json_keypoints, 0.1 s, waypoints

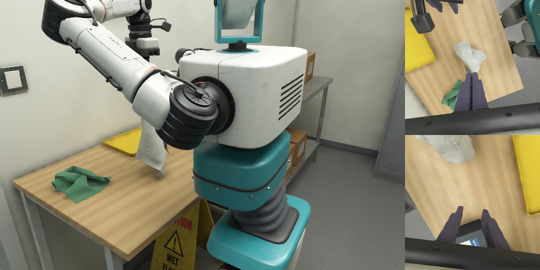R 387 -237 137, 1 0 -100, 84 -55 0, 42. L 399 -32 311, 0 0 -100, -95 33 0, 2. Base. Camera -230 632 536, 49 -78 -38, -85 -53 -1
{"right": {"points": [385.9, -236.8, 257.4, 360.4, -219.7, 137.3, 412.6, -253.8, 137.6]}, "left": {"points": [399.5, -32.0, 430.7, 389.0, -28.3, 310.7, 409.7, -35.4, 310.7]}, "base": [0.0, 0.0, 0.000]}

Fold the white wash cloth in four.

{"right": {"points": [386.3, -236.5, 257.3, 360.8, -219.3, 137.2, 413.1, -253.4, 137.5]}, "left": {"points": [398.0, -35.9, 455.7, 388.6, -32.0, 335.7, 407.1, -39.4, 335.7]}, "base": [0.0, -0.1, 0.000]}
